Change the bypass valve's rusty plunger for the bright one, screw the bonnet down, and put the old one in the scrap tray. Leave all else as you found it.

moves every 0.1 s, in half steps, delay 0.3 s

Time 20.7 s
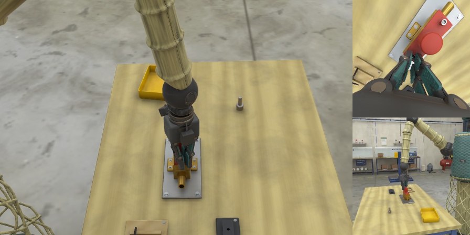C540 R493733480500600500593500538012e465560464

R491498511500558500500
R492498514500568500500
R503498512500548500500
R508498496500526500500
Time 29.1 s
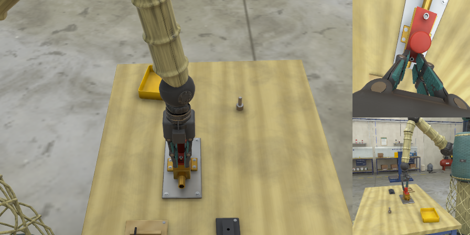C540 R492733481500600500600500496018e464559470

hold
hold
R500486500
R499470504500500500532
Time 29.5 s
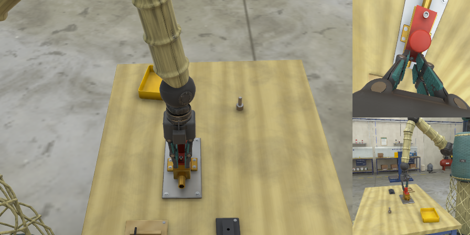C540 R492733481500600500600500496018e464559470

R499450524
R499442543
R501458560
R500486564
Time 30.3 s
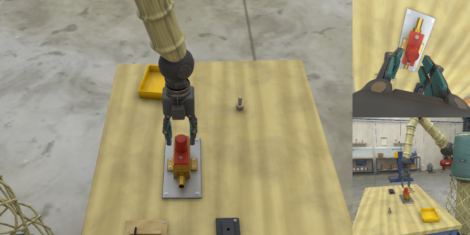C540 R492721492501600500600499496050e456551476

R497510500
hold
hold
R500500500500498500470
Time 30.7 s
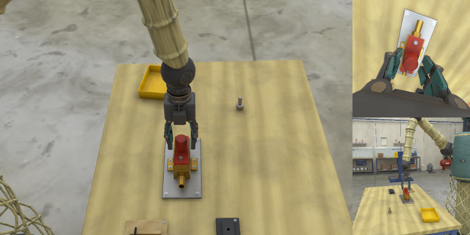C540 R492728494500600500600500495050e460556479

hold
R500500500500500500500
hold
hold
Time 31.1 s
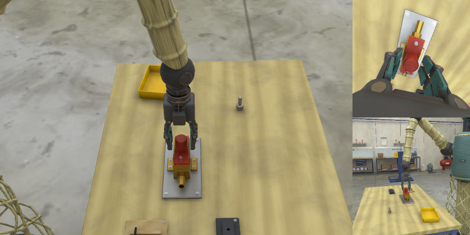C540 R492729494500600500600500496049e460557479

hold
R499494502
R499488502
R500486500
R500486500
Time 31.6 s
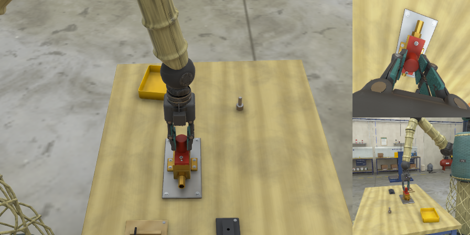C540 R492729494500600500600500496030e460557479

R498486499
R497488500
R499492502
hold
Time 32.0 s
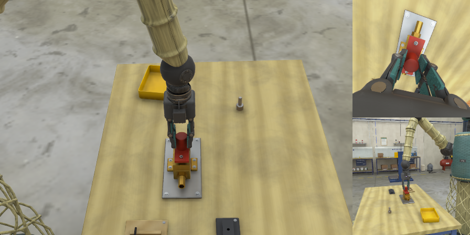C540 R492726494500600500600500496030e459555478

hold
hold
R500482500
R500462500
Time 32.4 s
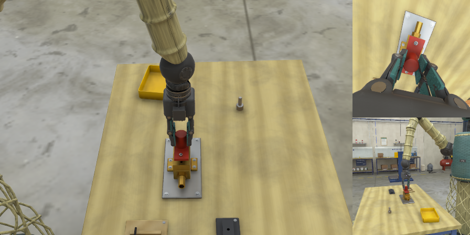C540 R492725494500600500600500496030e458553477

R497442500
R490434500
R463452501
R430486501
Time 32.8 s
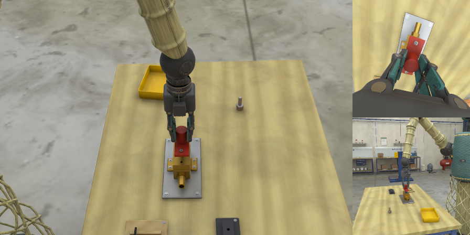C540 R492720494500600500600500496030e456550476

R416518503
R416540503
R422558499
R432570500
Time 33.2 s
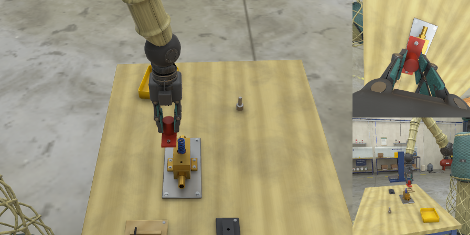C540 R482712494501600500600499496030e447541475

R452580500
R470586502
R486578502
R496564499
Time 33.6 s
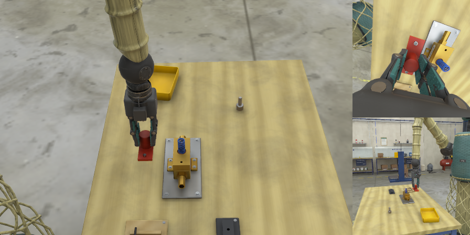C540 R466726494501600500600499496030e450548487

R498542499
R498526499
R499516502
R499512502
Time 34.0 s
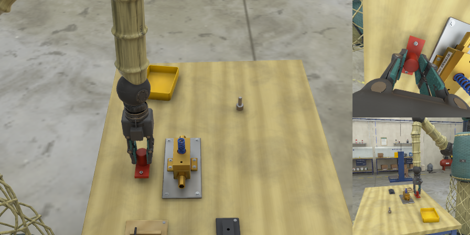C540 R463742494500600500600500496030e460563496

hold
R500502500
hold
hold
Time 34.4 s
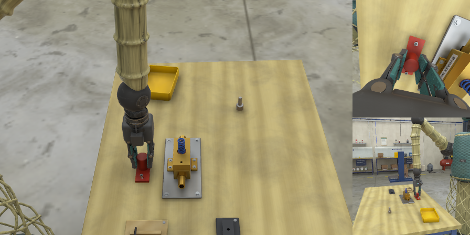C540 R463746494500600500600500496030e462568498

R500502500500500500517
hold
hold
hold
R497488500
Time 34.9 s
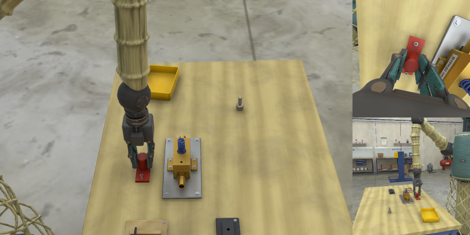C540 R464746494500600500600500496037e462568497

R499458502
R504434501500500500497
R517422501
R535424504
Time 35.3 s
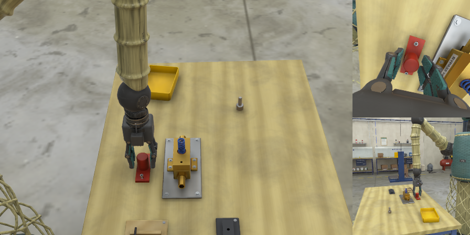C540 R464745494500600500600500496048e462568497

R555434508
R571448507
R579460509
R578470511e503494474
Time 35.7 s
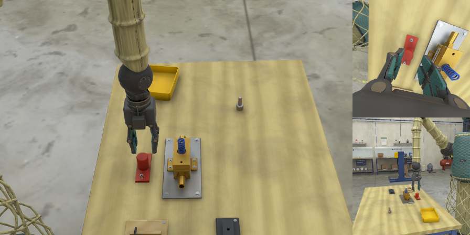C540 R467729495501600500600499496045e454553489

R568486510
R555500508
R533512506
R516514502
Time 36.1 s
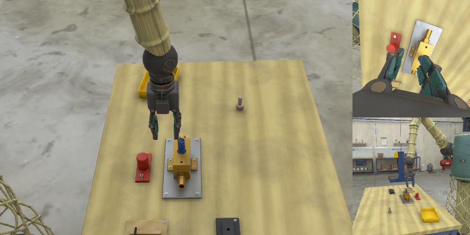C540 R484720496500600500600500496045e452548480

R504512501
R499508502
hold
hold
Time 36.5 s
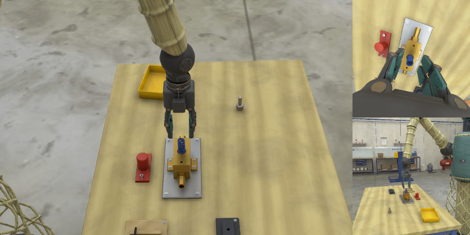C540 R492721498500600500600500496045e456551479

hold
R498520499500500500491
R497538500
R499538502
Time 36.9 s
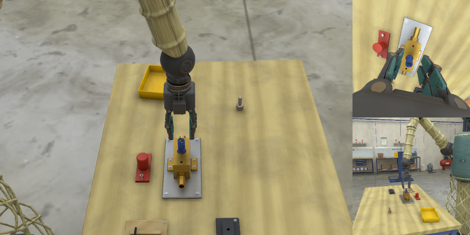C540 R492723498500600500600500496045e456552479

R502526501
R500512500
hold
hold
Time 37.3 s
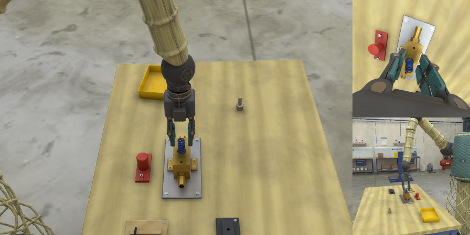C540 R492730498500600500600500496036e460557481

R499498502500500500481
hold
hold
hold
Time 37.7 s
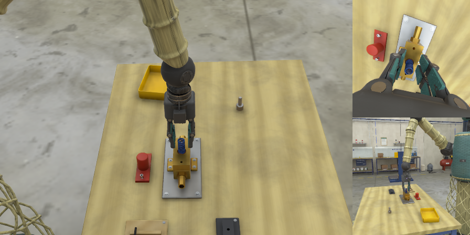C540 R492730498500600500600500496035e461558482

R500500500
R500500500500500500495
hold
hold
R500482500
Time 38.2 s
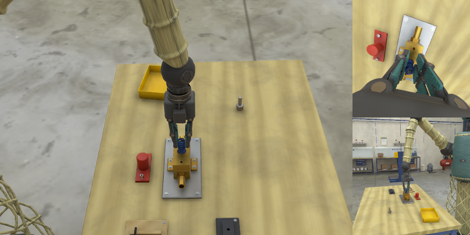C540 R492730498500600500600500496020e461558482

R500462500
R499442502
R504436498
R537458491
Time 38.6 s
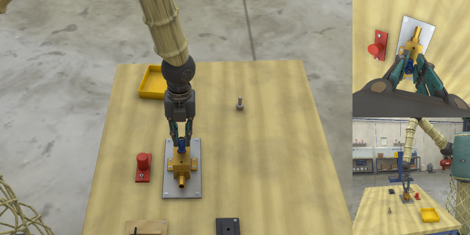C540 R492728498500600500600500496020e460557481

R575494485
R593532482
R590560482
R572580486
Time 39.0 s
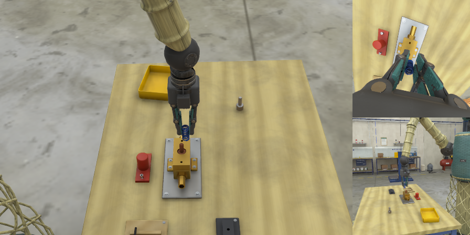C540 R498717497500600500600500496020e455549476

R553588491
R529584495
R508574499
R500554500
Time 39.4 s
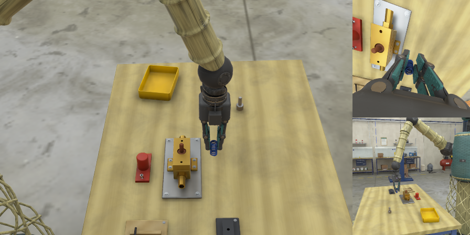C540 R516732493499600500600501496020e467564471

R497532500
R497514500
hold
R499504502
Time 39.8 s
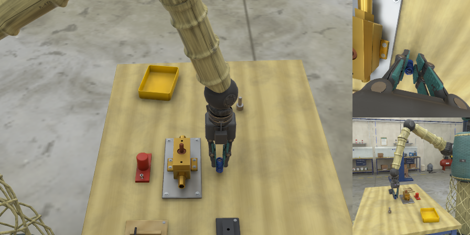C540 R519746492500600500600500496020e475578473

hold
R500500500
hold
hold
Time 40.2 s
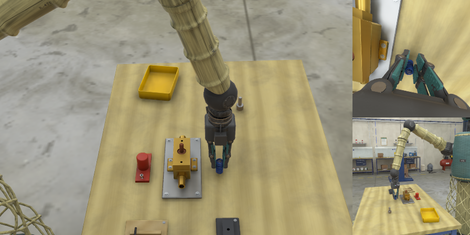C540 R519747492500600500600500496020e475579473

hold
R499500502500500500514
hold
hold
hold
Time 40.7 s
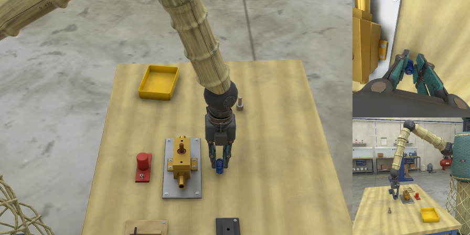C540 R519747492500600500600500496020e475579473

hold
R497476500
R497448500500500500492
R486430504
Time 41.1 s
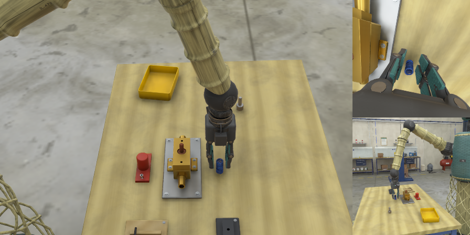C540 R519747492500600500600500496034e475579473

R469428506
R453436511
R438450514
R428464514
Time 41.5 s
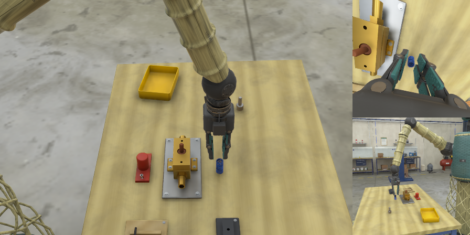C540 R517736493500600500600500496026e471571471

R424474516
R429494515
R442512513
R467528507
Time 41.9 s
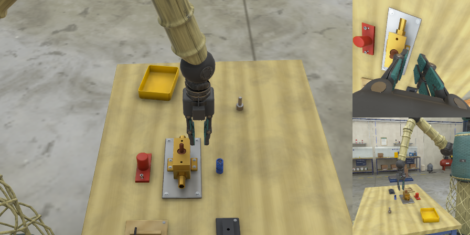C540 R505726495500600500600500496026e462558474

R488532503
R499526502
R500518500
R500508500
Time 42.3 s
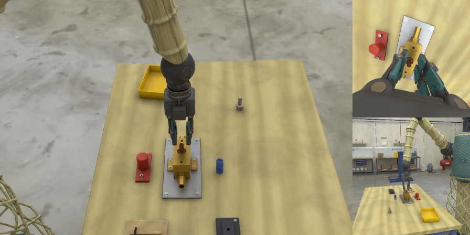C540 R492729498500600500600500496026e460556481

hold
hold
R499500502500500500474
hold
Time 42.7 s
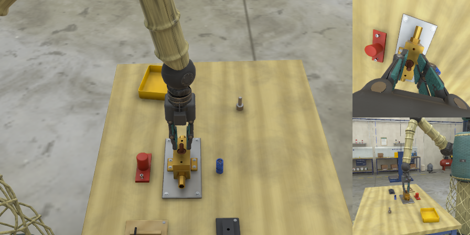C540 R492732498500600500600500496026e462560482

hold
hold
hold
hold
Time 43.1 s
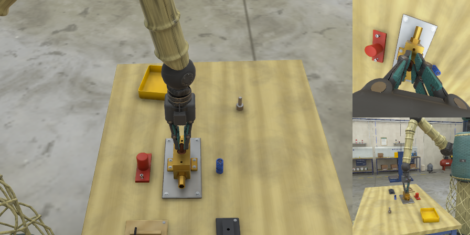C540 R492732498500600500600500496011e462560482

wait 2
R500480500
R500460500
R498444499
R499440504
R503446525498500499500
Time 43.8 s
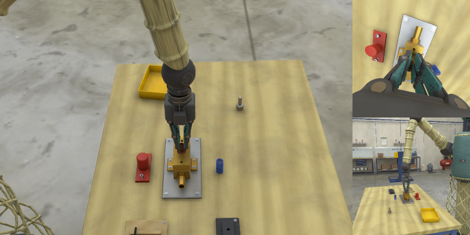C540 R492731498500600500600500496011e461559481

R508460547
R515484571
R519504586
R517518588
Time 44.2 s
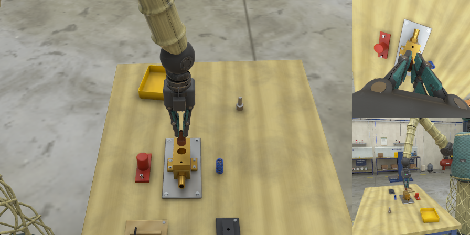C540 R493719500500600500600500496011e455550479

R517526588
R516538584
R515546578
R515558568
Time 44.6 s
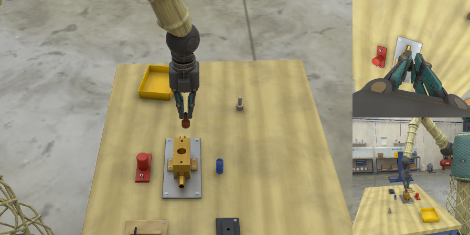C540 R497719517500600499600500496011e454553490

R513564558
R506562538
R502554520
R501544506
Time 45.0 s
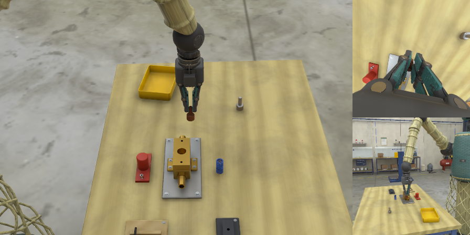C540 R500729534500600499600500496011e457564503

R500532500
R500516497
hold
hold
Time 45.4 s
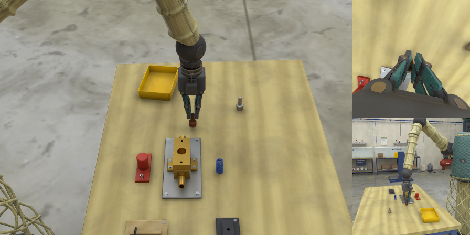C540 R502742540500600500600500496011e461576509

R498504499500500500515
hold
hold
hold
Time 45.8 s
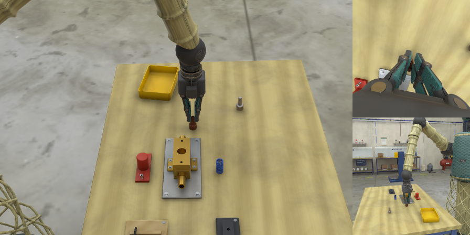C540 R502743540500600500600500496011e462577510

R500494500
R500474500
R503454502500500500519e482464494
R520440513
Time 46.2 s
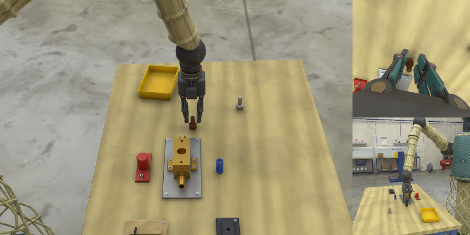C540 R502744540500600500600500496026e462577510

R541438525
R563452537
R575470544
R581486546
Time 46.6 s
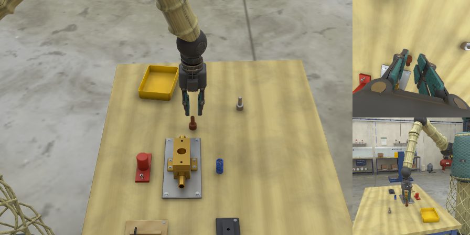C540 R504735541500600500600500496026e459571508

R581492549
R578500549
R580508548
R569522539
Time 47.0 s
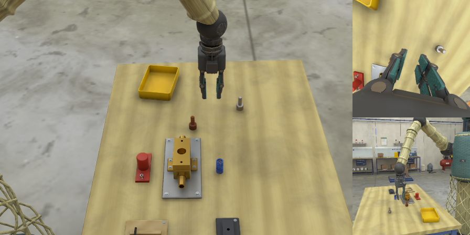C540 R517728549500600500600500496032e461574508

R552530531
R531530519
R513524510
R502516504
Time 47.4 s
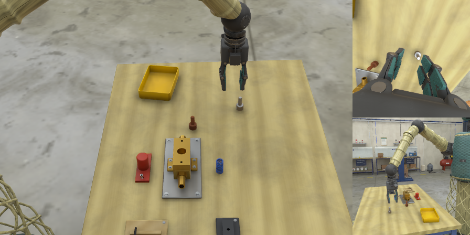C540 R536729560499600499600501496045e467588511

R499508502
hold
R498502499
hold
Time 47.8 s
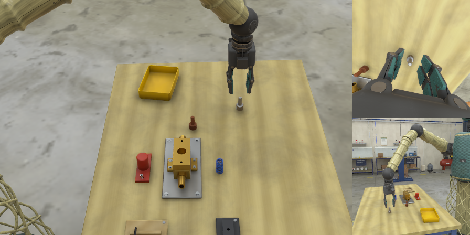C540 R541735563500600500600500496045e469595513

hold
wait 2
R502506497500500500483
R503516492
R502530494
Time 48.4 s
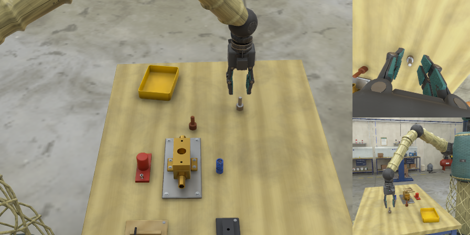C540 R541736563500600500600500496045e469596513

R501538498
R500532500
R497520500
R499506502
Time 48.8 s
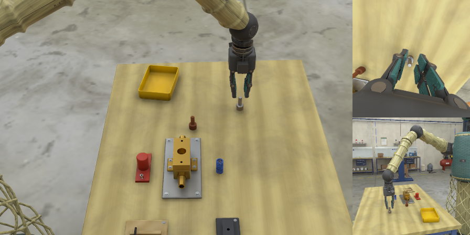C540 R541739561500600500600500496028e470599512

R500500500
hold
R500500500500500500472
hold
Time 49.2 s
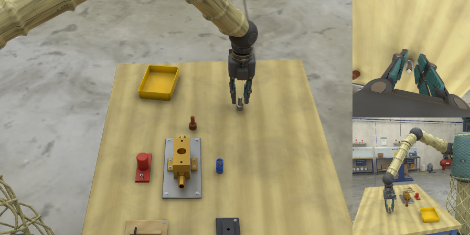C540 R541744562500600500600500496028e471602513

hold
hold
hold
hold
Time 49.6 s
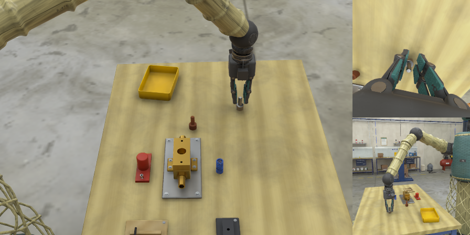C540 R542744562500600500600500496014e471603513

hold
R497498500
hold
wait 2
R500486500
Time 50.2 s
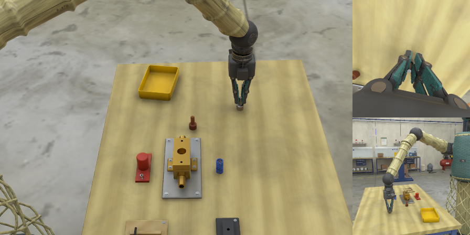C540 R541744562500600500600500496011e471602513

R497470498
R488448486
R477432471
R463430453
R451440439
